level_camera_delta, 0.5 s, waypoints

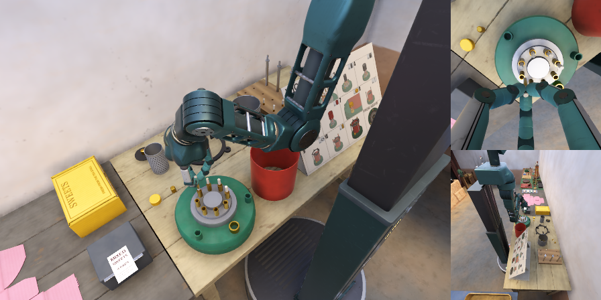R -118 509 401, 1 100 1, 80 0 -60, 2, tips 0 -10 152, 8 5 152, -8 4 152. Base. Camera 707, -6 72 69, 100 9 0

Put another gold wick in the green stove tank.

R489520485499496500498t500512494i484490490m516490490 B500500500
